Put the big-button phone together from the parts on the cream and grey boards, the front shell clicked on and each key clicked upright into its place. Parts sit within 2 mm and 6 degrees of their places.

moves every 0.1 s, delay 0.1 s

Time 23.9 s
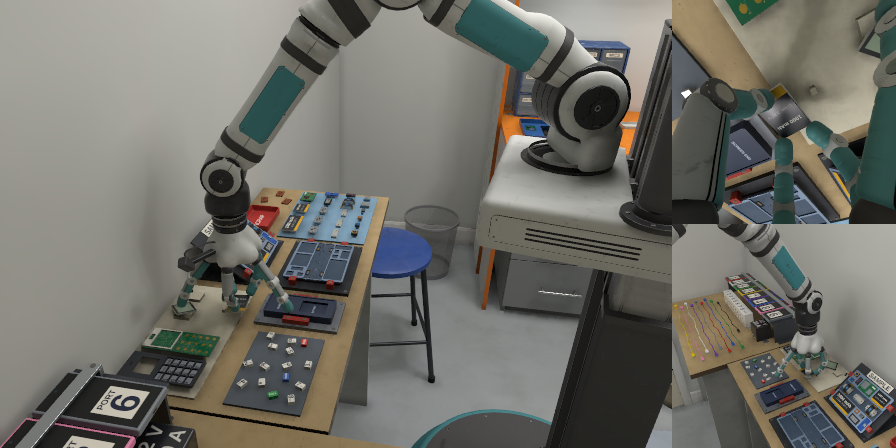C528 R457647454500600500508500600040t500473647i597468641m517524647r483523647l402468641e526508457

R520499500500478500500l501500500
R530499501500466500500
R537498501500457501500
R540499501500453500500
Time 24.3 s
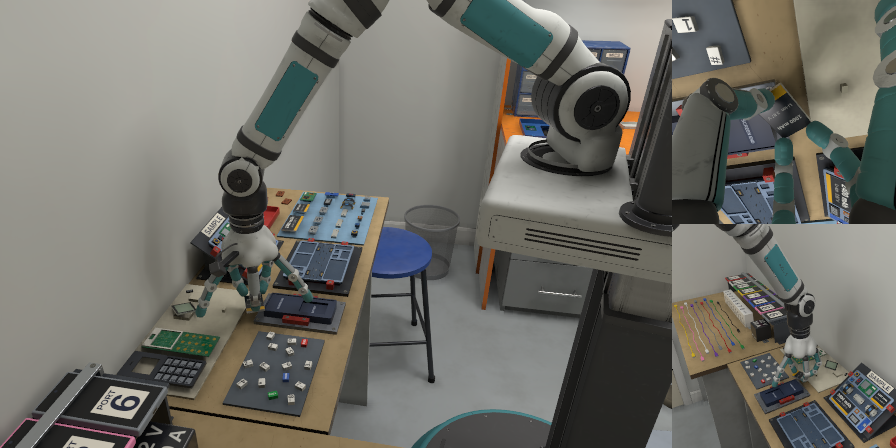C528 R466647454500600500470500595040t500473647i597468641m517524647r483523647l403468641e528504456

R541499501500452500500
R540499501500453500500
R539499501501454500500
R532500501501462499500
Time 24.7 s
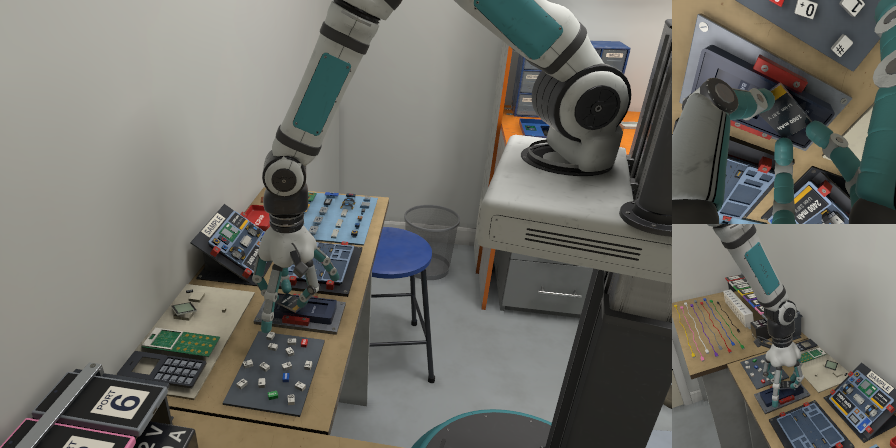C528 R483647454499600500416499554040t500473647i597468641m517524647r483523647l403468641e534496456

R523501500500472499500
R513501500500485500500
R505500501500495500500
hold
